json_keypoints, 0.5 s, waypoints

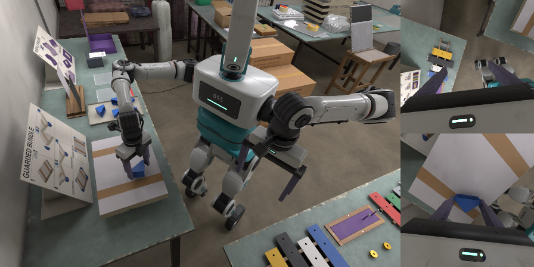R 500 -101 153, 0 0 -100, -100 -9 0, 77. L 377 324 369, 0 0 -100, 0 -100 0, 128. Base. Camera 787 396 904, -57 -42 -70, -64 76 7
{"right": {"points": [499.9, -101.1, 273.2, 548.0, -96.8, 153.2, 451.8, -106.0, 153.2]}, "left": {"points": [376.6, 324.1, 489.2, 376.6, 250.1, 369.1, 376.5, 398.1, 369.2]}, "base": [0.0, 0.0, 0.000]}

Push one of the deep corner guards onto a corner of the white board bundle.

{"right": {"points": [470.8, 57.0, 295.3, 512.3, 68.5, 175.2, 429.4, 43.5, 175.4]}, "left": {"points": [376.4, 324.4, 489.1, 376.4, 250.4, 369.1, 376.4, 398.4, 369.0]}}
